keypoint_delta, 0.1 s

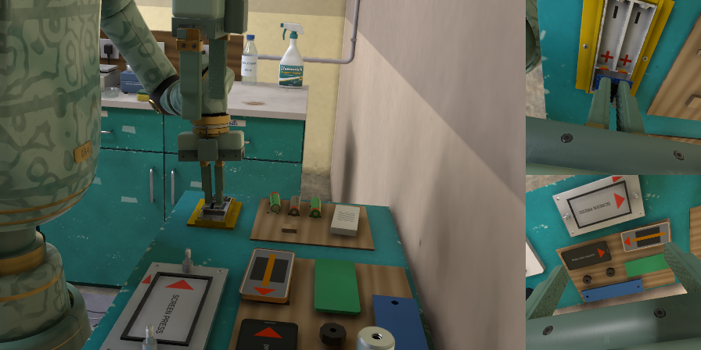R -62 128 635, 0 100 0, 15 0 99, 110. L -70 367 912, 7 99 -13, 99 -9 -9, 9. Base. Camera 406, 2 33 94, 100 -5 0

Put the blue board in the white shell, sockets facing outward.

L500507500494500500503499500 B500500500
